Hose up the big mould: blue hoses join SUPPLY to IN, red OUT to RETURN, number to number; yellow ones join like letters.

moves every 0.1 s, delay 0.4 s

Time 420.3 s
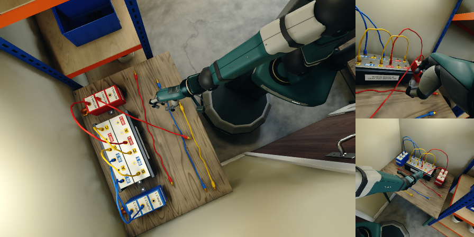C584 R481711285470587461405473514011t517528607i517566608m507543574e581609320

R516514481513485499500
R516518481513485499500
R516521481512484500500
R517525481512484500500
R517528481512484500500
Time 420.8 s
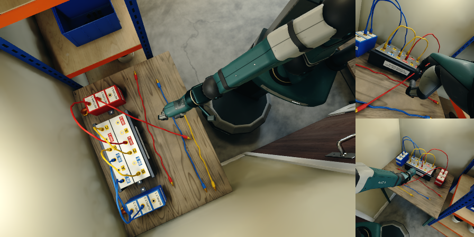C584 R490714275480596480405476479011t517528607i517566608m507543574e584608318

R516532481512484500500
R515539482511485500500
R514546483509486501500
R510545488506490501500
R505538493503495500500
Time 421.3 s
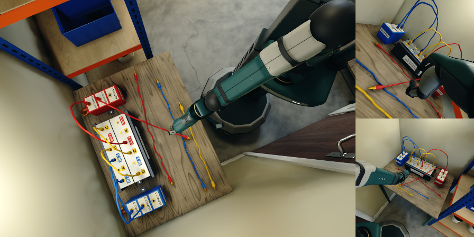C584 R499727266484599497416485448011t517528607i517566608m507543574e579610313

R502522497
R501508499
hold
hold
R500507499
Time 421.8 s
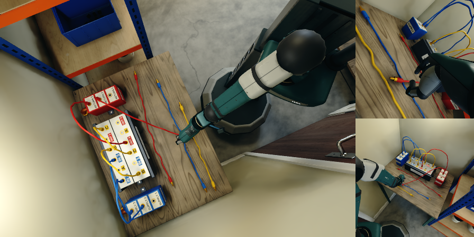C584 R504748261483598506427491432011t517528607i517566608m507543574e566619302

R500514499
R499519498
R499521498499501500500
R499519499
R499516500
